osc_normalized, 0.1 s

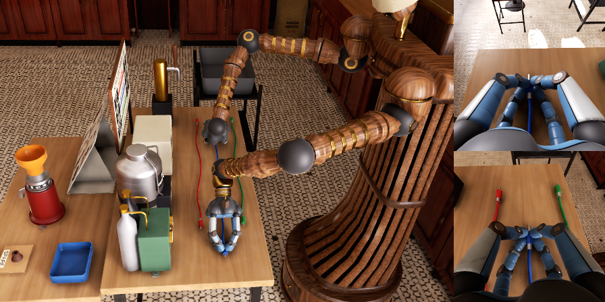R 655 -332 25, -5 -76 -64, -68 50 -54, 18, tips 0 -18 175, 15 0 174, 4 19 176, -19 -4 176. L 675 390 27, 1 76 -65, 72 44 54, 17, tips 0 17 175, 12 0 173, 4 -20 176, -19 4 176. Base. Camera 813 1415 1216, -10 -80 -59, -99 10 4

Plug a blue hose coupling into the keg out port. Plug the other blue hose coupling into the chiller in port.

[-0.004, 0.025, 0.074, 0.000, 0.000, 0.000, 0.98, 0.000, 0.000, 0.000, 0.000, 0.000, 0.000, 0.000, 0.000, 0.000, 0.000, 0.000, 0.000, -0.001, -0.022, 0.072, 0.000, 0.000, 0.000, 0.98, 0.000, 0.000, 0.000, 0.000, 0.000, 0.000, 0.000, 0.000, 0.000, 0.000, 0.000, 0.000, 0.000, 0.000, 0.000]
